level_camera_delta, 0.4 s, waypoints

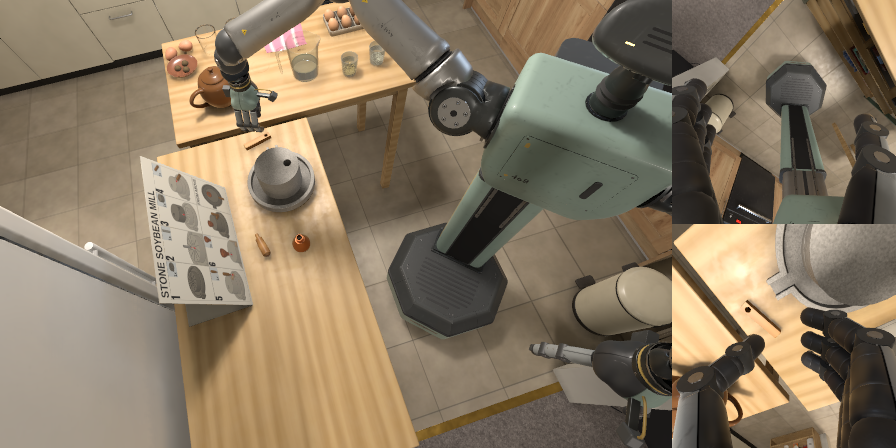R -279 873 741, 2 100 1, -15 1 -99, 33, tips 0 -27 144, 23 23 146, 0 23 146, -23 23 147. L 379 646 19, 0 100 0, -88 0 48, 126, tips 0 76 145, 23 -74 147, 0 -74 147, -23 -74 147. Base. Camera 1065, -3 91 41, 100 4 0

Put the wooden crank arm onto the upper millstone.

R486549547496449502501t500500500i500501500m500501500r500502500 L500500500 B500500500
